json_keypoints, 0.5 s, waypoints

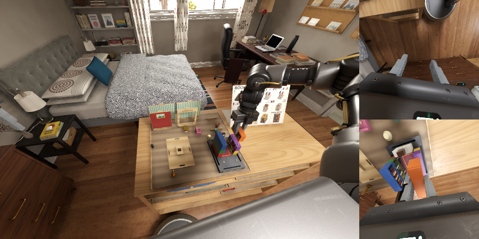R 434 -429 207, -17 3 -99, -14 -99 0, 25. L 419 360 463, 0 0 -100, -90 44 0, 59. Base. Head -15 47. Camera 126 -21 718, 66 -18 -73, -26 -96 0
{"right": {"points": [454.2, -431.7, 324.8, 437.3, -406.2, 206.6, 431.0, -451.0, 206.5]}, "left": {"points": [419.0, 360.3, 582.6, 383.4, 377.2, 462.5, 454.6, 342.8, 462.6]}, "base": [0.0, 0.0, 0.000], "head": [-0.266, 0.812]}

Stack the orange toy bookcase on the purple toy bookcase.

{"right": {"points": [449.9, -438.5, 287.5, 430.9, -426.3, 169.2, 429.1, -446.2, 169.1]}, "left": {"points": [420.3, 360.6, 582.1, 384.5, 377.5, 462.1, 455.7, 343.1, 462.1]}, "base": [0.2, 0.0, 0.000]}
